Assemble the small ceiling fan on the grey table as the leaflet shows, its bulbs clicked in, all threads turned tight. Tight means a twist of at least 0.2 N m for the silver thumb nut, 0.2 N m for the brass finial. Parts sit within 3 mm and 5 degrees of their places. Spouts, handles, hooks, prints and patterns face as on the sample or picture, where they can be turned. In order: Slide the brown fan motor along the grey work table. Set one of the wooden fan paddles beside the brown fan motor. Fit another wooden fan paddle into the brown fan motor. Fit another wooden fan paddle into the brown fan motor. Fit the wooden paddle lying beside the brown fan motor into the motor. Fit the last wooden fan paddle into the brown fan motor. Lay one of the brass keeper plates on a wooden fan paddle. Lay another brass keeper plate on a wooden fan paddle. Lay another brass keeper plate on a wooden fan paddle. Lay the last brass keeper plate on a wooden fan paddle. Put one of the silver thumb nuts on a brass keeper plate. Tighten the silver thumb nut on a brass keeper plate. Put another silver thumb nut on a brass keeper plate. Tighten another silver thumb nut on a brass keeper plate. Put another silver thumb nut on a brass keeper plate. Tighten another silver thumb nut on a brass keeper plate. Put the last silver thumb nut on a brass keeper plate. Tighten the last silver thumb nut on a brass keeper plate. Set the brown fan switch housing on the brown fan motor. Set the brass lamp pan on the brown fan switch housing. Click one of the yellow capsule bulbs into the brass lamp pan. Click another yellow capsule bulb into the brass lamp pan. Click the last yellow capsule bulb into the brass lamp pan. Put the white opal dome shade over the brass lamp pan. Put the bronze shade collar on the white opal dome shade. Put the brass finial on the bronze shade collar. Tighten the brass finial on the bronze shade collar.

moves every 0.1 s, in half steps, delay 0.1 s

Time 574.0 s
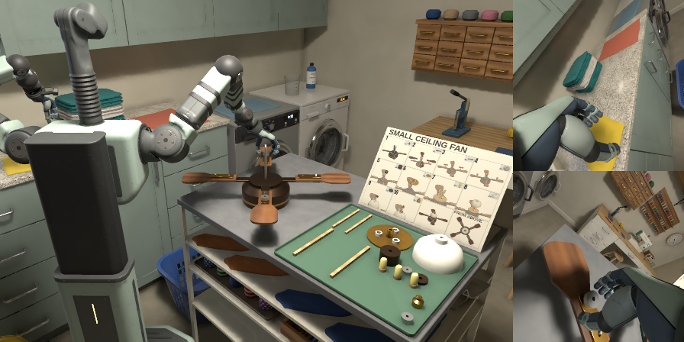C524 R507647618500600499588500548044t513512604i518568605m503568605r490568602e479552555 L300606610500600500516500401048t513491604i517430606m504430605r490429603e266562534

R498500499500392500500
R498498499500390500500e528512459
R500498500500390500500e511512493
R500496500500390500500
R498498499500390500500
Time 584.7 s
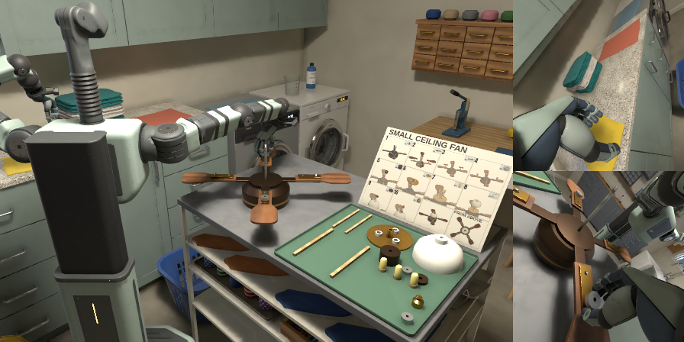C524 R507648618500600501434501425030t513519604i518561605m503563605r490563602e483595576 L300606610500600500516500401048t513491604i517430606m504430605r490429603e266561534

R500494496500474500500
R500498496
Rt500502500i500497500m500498500r500499500
Rt500505500i500494500m500495500r500495500
Rt500505500i500494500
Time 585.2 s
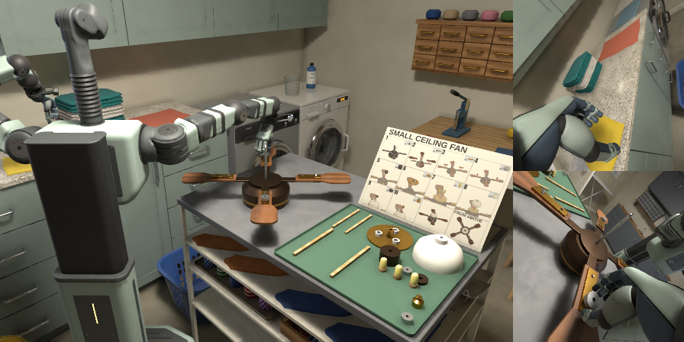C524 R507647618500600500459500409032t512517605i518562606m503562605r490563602e479593578 L300606610500600500516500401048t513491604i517430606m504430605r490429603e266562534

Rt500505500i500494500m500495500r500495500
Rt500505500i500499500m500495500r500495500
Rt500505500m500495500r500495500
Rt500500499m500495500r500495500
Rt500503499i500496499m500499500r500494500
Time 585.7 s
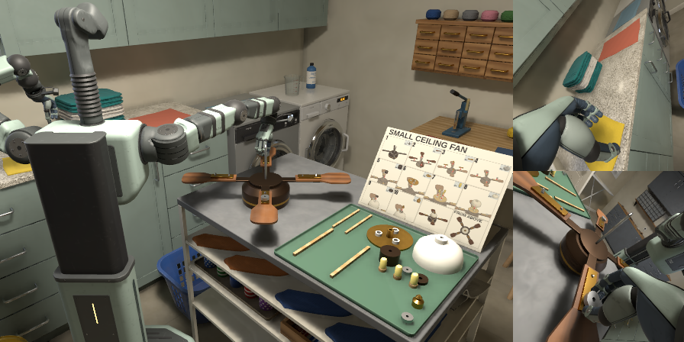C524 R507647618500600500458500409021t512523605i518557606m503555605r490555602e479593578 L300606610500600500516500401048t513491604i517430606m504430605r490429603e266562534

Rt501508498i500493498m500499499
hold
R498500496500508500500
R498500496500544500500t501507498m500498499
R499500494502584501500i499495499
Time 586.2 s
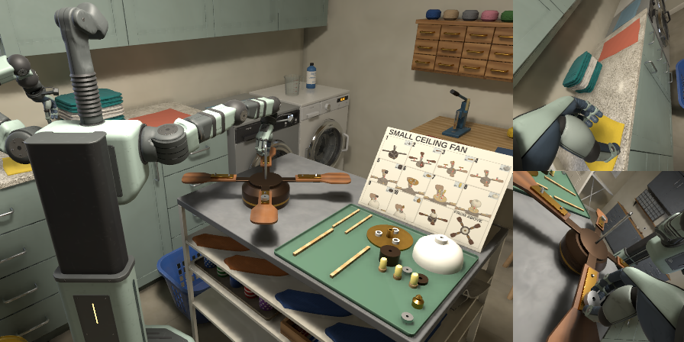C524 R507648618500600500457500410020t512523605i518556605m503555605r490549602e480593578 L300606610500600500516500401048t513491604i517430606m504430605r490429603e266562534

R500500496502606501500
R499500494502608501500
R498500496500610500500
R498500496500610500500
R499500497502608501500t502508499i500495499
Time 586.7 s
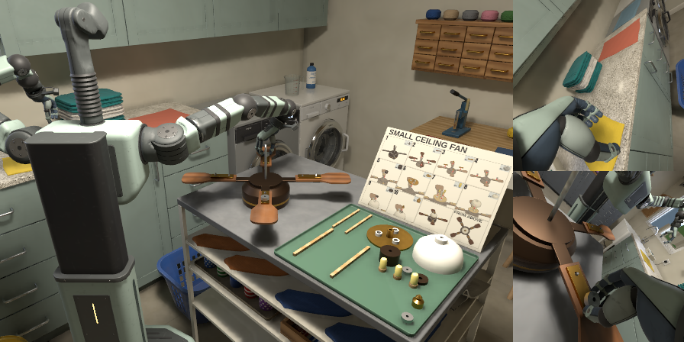C524 R507647618500600500403500476020t512523604i518556605m503554605r490549602e489584568 L300606610500600500516500401048t513491604i517430606m504430605r490429603e266562534

R498502499502608501500
R497502498500608500500t502509499i500494499
R497502498500606500500t502509498e543496395
R498504499500608500500t503510498
R498504499500604500500
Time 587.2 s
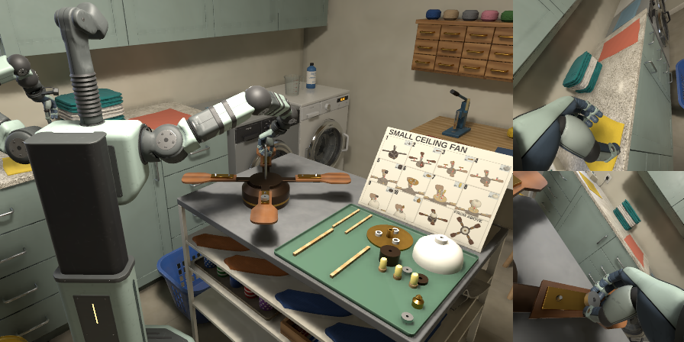C524 R507647618500600500426500568020t511523605i518555606m503554605r490549602e501574542 L300606610500600500516500401048t513491604i517430606m504430605r490429603e266562534

R496504500500588500500e528558440
R494506501500568500500e526586462
R496506500500558500500
R498504499498562499500t506511498i499496499e509554494
R499504497498580499500
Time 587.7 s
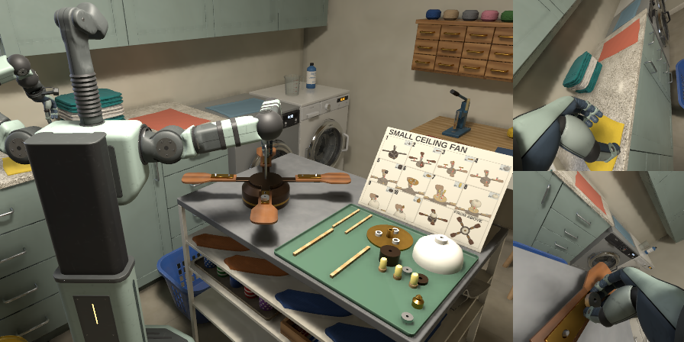C524 R507647618500600500491500600020t510522605i518554605m503554605r490549602e508590527 L300606610500600500516500401048t513491604i517430606m504430605r490429603e266562534

R499504497498596499500
R499502497500602500500
R499502497500600500500
R501502498500600500500
R500502500500602500500i500492498e417424625
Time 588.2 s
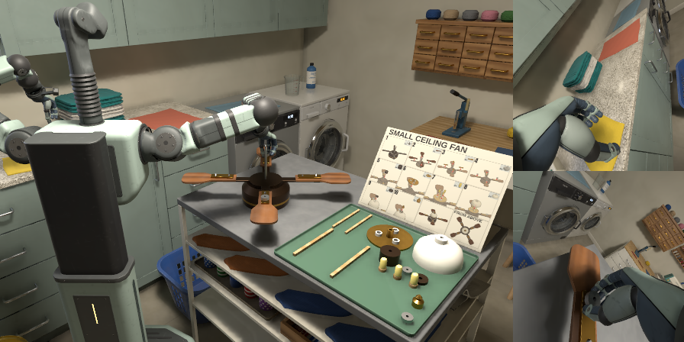C524 R507647618500600500567501574019t513524605i518557606m503555605r490549602e503577538 L300606610500600500516500401048t513491604i517430606m504430605r490429603e266562534

R500502500500604500500e392432630
R501502498501608498500e376450630
R502500497501610498500e375482620
R504498498501606498500t501510497i499493498e383514606
R503498499501574498500
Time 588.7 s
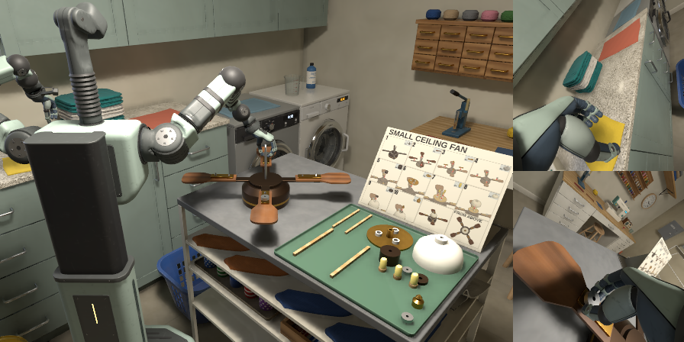C524 R507648618500600500599500489019t514523605i518556606m503554605r490549602e476562569 L300606610500600500516500401048t513491604i517430606m504430605r490429603e266562534

Re466516531
R504498498502506501500
hold
Rt502509498i500495499
Rt501504499i500498500m500499500
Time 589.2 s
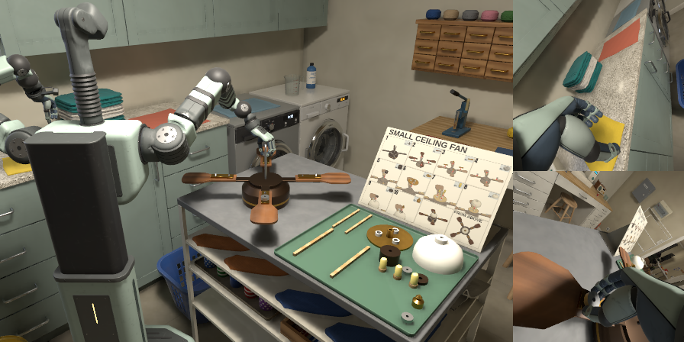C524 R507648618500600500590500457020t512523605i518555605m503554605r490549602e466565577 L300606610500600500516500401048t513491604i517430606m504430605r490429603e266562534

Rt499500500i500501500m500501500
Rt500499500r500501500
Ri500501500m500502500r500502500
Rt501500500i500501500
Rt501499500i500503500m500503500r500503500
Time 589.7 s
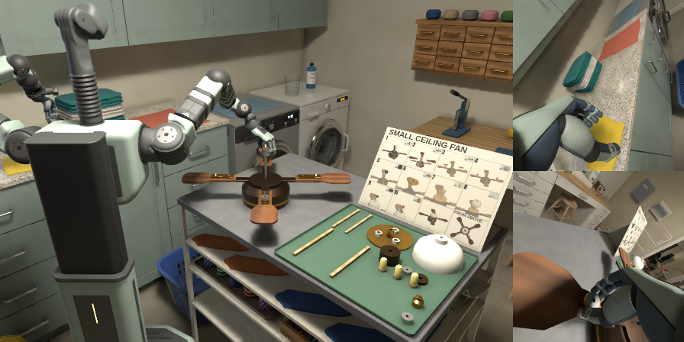C524 R507648618500600500590500457023t512520605i518556606m503555605r490550602e466565577 L300606610500600500516500401048t513491604i517430606m504430605r490429603e266562534

Rt501494500i500506500m500506500r500507500
Rt501494499r500511500
R499500497t501496499
Rt500500499i500501500
Rt500501500
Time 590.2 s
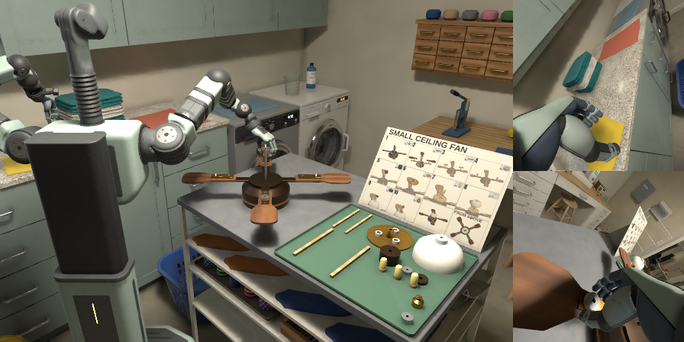C524 R507648618500600500590500457035t513515604i518563606m503561605r490561602e467565577 L300606610500600500516500401048t513491604i517430606m504430605r490429603e266562534

R499498497500498500500m500502500r500502500
R501498498500466500500t500496500i500504499m500505500r500505500
R501498498500424500500t500495500i500505499m501506500r500506500
R500498496500398500500
R499498494500392500500i500502500r500502500
R499500497499394502500
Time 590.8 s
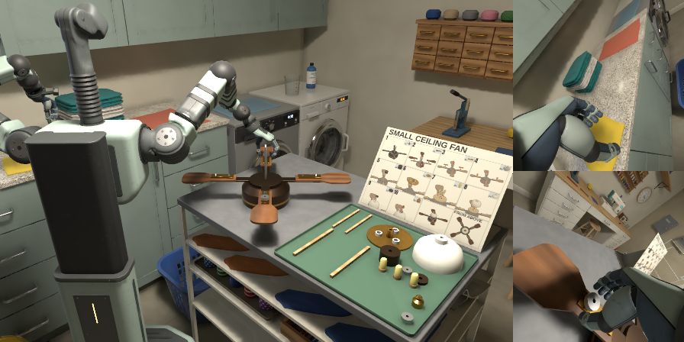C524 R507647618500600500600500502043t513512604i518567605m504567605r489568602e473557567 L300606610500600500516500401048t513491604i517430606m504430605r490429603e266562534

R500502500499394502500
R500502500500392500500
R498500499500392500500
R498500499500392500500e542518437
R500498500503390499500e512504481
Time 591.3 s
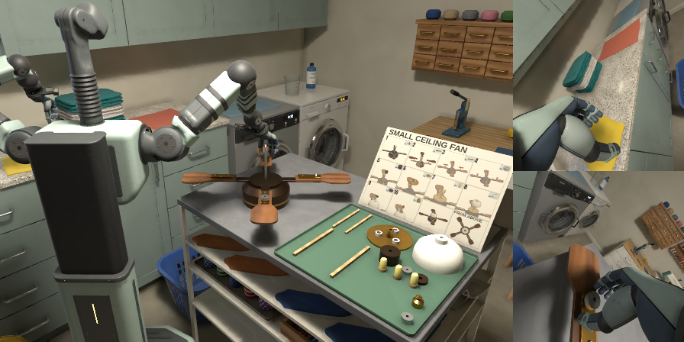C524 R507648618500600499555501584044t513511604i518567605m504568605r489568602e489555542 L300606610500600500516500401048t513491604i517430606m504430605r490429603e266562534

R500496500503388499500e500506514
R497496501501388498500
R497498501500390500500
R498498499500392500500
R499498494500392500500
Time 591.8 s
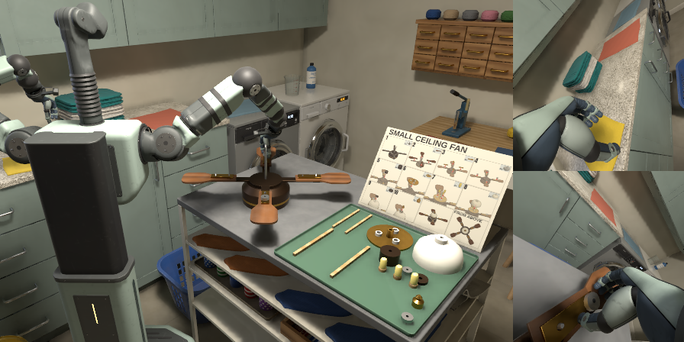C524 R507647619500600500460500591044t513511604i518567605m504568605r489568602e493560544 L300606610500600500516500401048t513491604i517430606m504430605r490429603e266562534

R498500496500392500500
R498498496498392499500
R498498496498392499500t500502500i500499500m500499500r500499500
R499498494498392499500t500505500i500496500m500496500r500496500e478590572
R500498493498392499500t500505500i500495500m500495500r500495500
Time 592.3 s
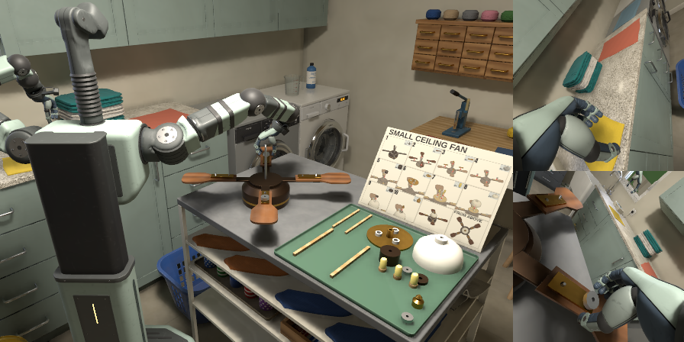C524 R507647619501600500401500517044t513511604i518567605m504568605r489568602e495581559 L300606610500600500516500401048t513491604i517430606m504430605r490429603e266562534

R498496496498392499500e450570575
R496496495497392501500t500503500i500499500m499500500e442550570
R494496498497390501500t500499500m499500500e440518557
R496496500500392500500t500501500i500500501e453494541
R498494496500428500500t500505500i500497500m500498500
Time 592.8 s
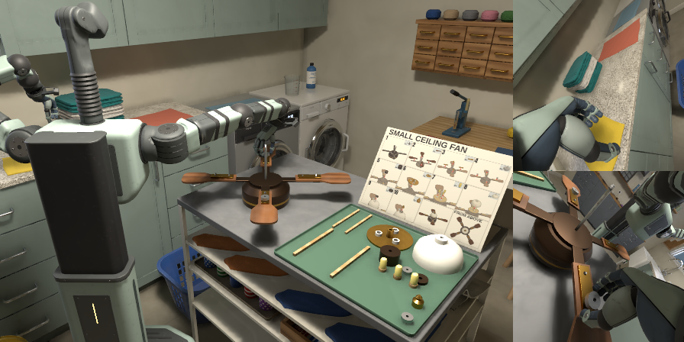C524 R507648618500600500431500427035t513516604i518563605m503564605r490563602e483595576 L300606610500600500516500401048t513491604i517430606m504430605r490429603e266562534

R499494494500468500500t500500501i500499500m501500500
Rt500499500m500499500
Rt499500500i500499500r500499500
Rt500505500i500495500m500496500r500496500
Rt500505500m500496500r500495500
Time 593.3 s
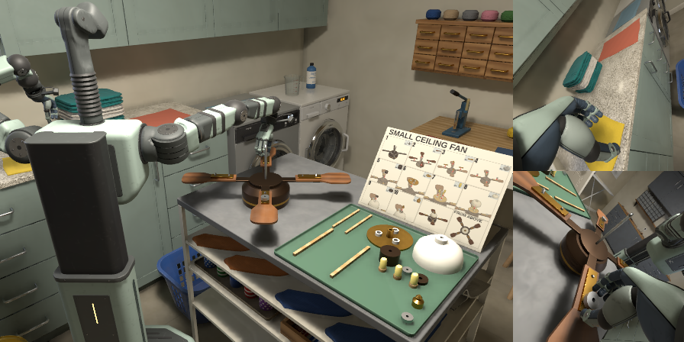C524 R507647618500600500458500409033t513517605i518562605m503563605r490563602e480593578 L300606610500600500516500401048t513491604i517430606m504430605r490429603e266562534

Rt500505500i500495500m500495500r500495500
Rt500505500i500495500m500495500r500495500
Rt500505500i499500500m500496500r500495500
Rt500499500i500501500m500495500r500495500
Rm500495500r500495500
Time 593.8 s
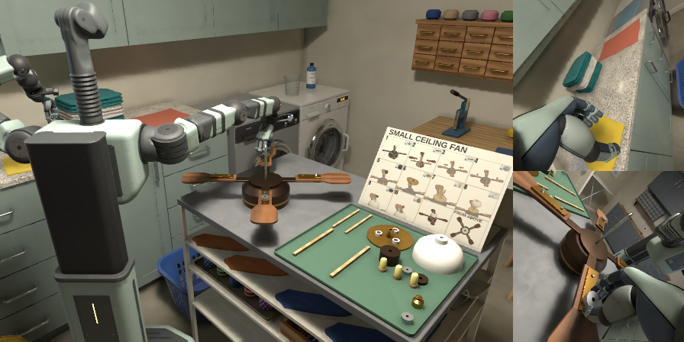C524 R507647618500600500458500409022t512522605i518557606m503556605r490556602e480593578 L300606610500600500516500401048t513491604i517430606m504430605r490429603e266562534

Rt500504499i500497499m501500500
Rt501509498i500495499m500499499
R499500497500504500500t501508498m500500499
R499500497500536500500m500498499
R498500496500576500500i500495499
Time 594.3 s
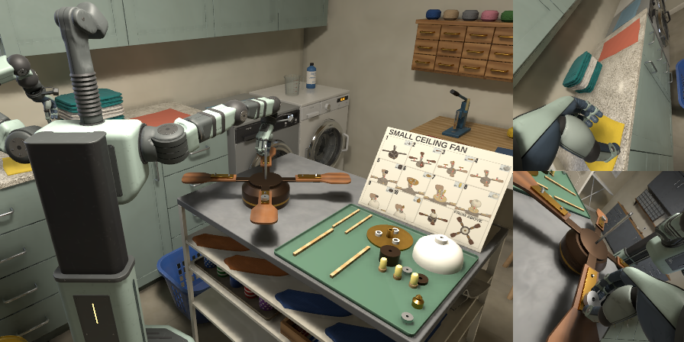C524 R507647619500600500457500410020t512524604i518557605m503555605r490551602e480593578 L300606610500600500516500401048t513491604i517430606m504430605r490429603e266562534

R499500494503602499500
R499500494502608501500
R498500496502608501500
R498500496500608500500t502508498
R498500496500608500500
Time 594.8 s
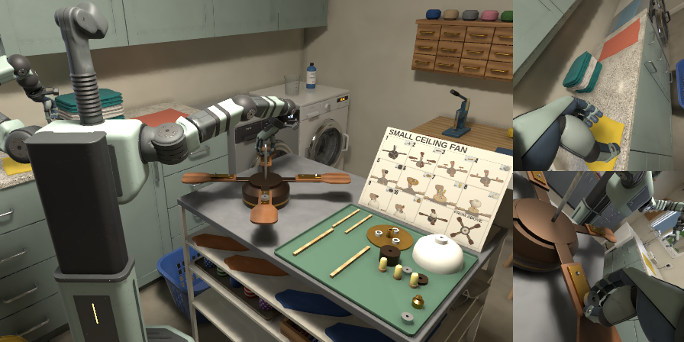C524 R507647619500600500404500472020t512523604i518556605m503555605r490551602e488585569 L300606610500600500516500401048t513491604i517430606m504430605r490429603e266562534

R498502499502608501500
R498502499502608501500t503510498i499495499
R497502498500608500500e546496390
R497504498500606500500
R497504498500606500500
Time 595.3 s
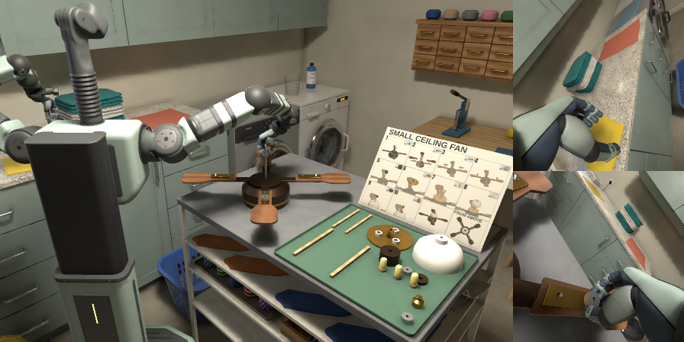C524 R507647618500600500424500565020t512523604i518556605m503555605r490551602e500574543 L300606610500600500516500401048t513491604i517430606m504430605r490429603e266562534

R494504501500596500500e529556431
R494506501500582500500e526586459
R496504500500576500500e518586478
R498504499498582499500e506534499
R498504499498594499500t506511498
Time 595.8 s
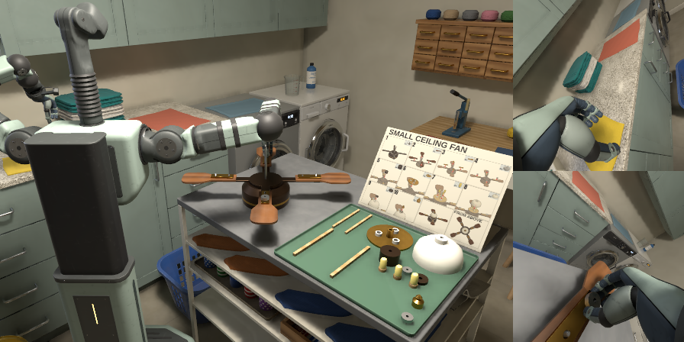C524 R507647618500600500496500600020t510523604i517555605m503555605r490551602e508590527 L300606610500600500515500401048t513491604i517430606m504430605r490429603e266562534

R499502497498600499500
R499502497500600500500
R500502500500602500500
R500502500501602498500
R500502500501604498500t502509498e405434627
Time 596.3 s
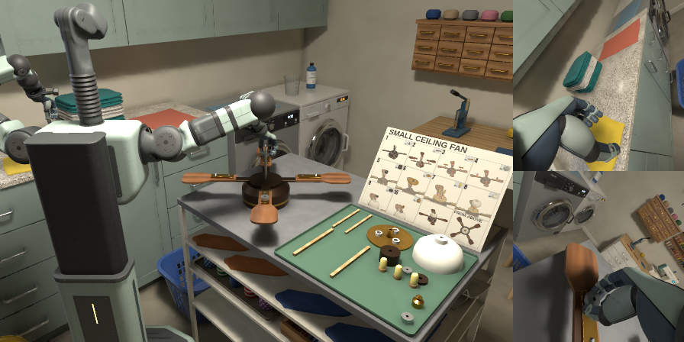C524 R507647618500600499575501567020t513524605i518557605m503555605r490551602e501573541 L300606610500600500516500401048t513491604i517430606m504430605r490429603e266562534

R502502501500606500500e383444629
R503500499500610500500e371466626
R503500499500610500500e374500614
R503498499501590498500e401522589
R502498501501548498500
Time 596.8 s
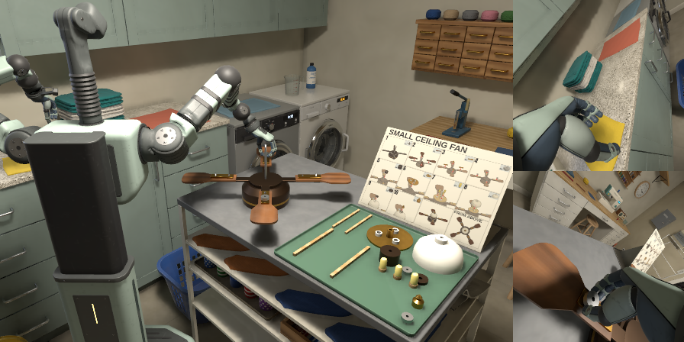C524 R507648618499600500597501477020t512523605i518556605m504554605r490551602e473563571 L299606610500600500516500401048t513491604i517430606m504430605r490429603e266562534

hold
Rt505511498
hold
Rt503507499i500498499m500499500
Rt500501500i500499500m500501500
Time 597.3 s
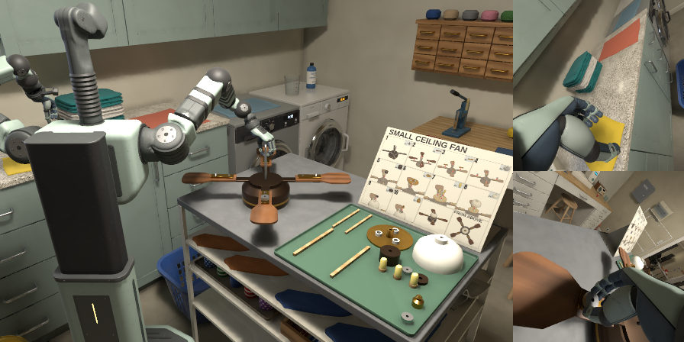C524 R507647618500600500590500457020t511522605i518555605m504554605r490551602e467565577 L300606610500600500516500401048t513491604i517430606m504430605r490429603e266562534

Rt500499500i500501500r500501500
Ri500501500m500502500
Rt501500499i500502500r500502500
Rt501500499i500502500m500502500r500502500
Rt501497499i500505500m500505500r500505500
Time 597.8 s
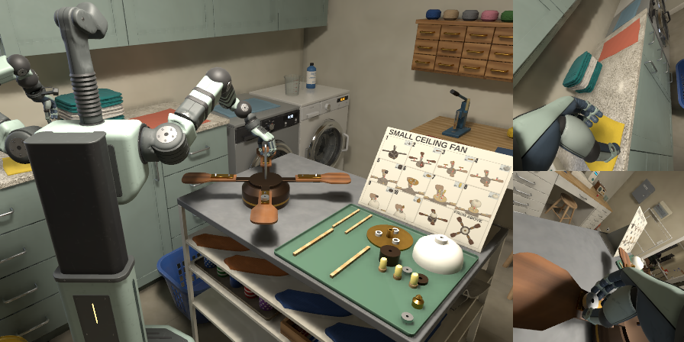C524 R507647618500600500590500457024t510520605i518557605m503556605r490552602e467565577 L300606610500600500516500401048t513491604i517430606m504430605r490429603e266562534

Rt502494500i500505500m500506500r500510500
Rt503495500
Rt502498500
R501500498500482500500i500502500m500502500r500504500
R501500498500442500500t500497500i500505500m500505500r500506500
